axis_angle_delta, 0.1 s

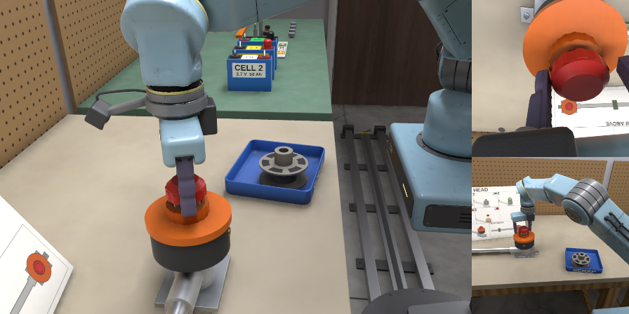R 525 447 147, 0 1 -100, -32 95 1, 59. Camera 382 917 426, 14 -87 -46, -99 -15 -3

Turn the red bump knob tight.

position: 0.0 0.0 0.0; rotation: 0.49 0.65 0.58 0.4; gripper: 6.1
